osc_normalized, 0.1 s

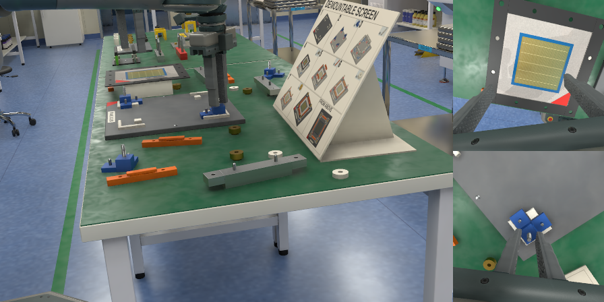R 603 -42 53, 0 0 -100, 77 64 0, 26. L 476 452 132, 0 0 -100, 24 -97 0, 128. Base. Camera 256 -1326 385, 25 91 -33, 95 -29 -7

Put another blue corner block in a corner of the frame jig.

[0.000, 0.000, 0.011, 0.000, 0.000, 0.000, 0.59, 0.000, 0.000, 0.000, 0.000, 0.000, 0.000, -1.00, 0.000, 0.000, 0.000]
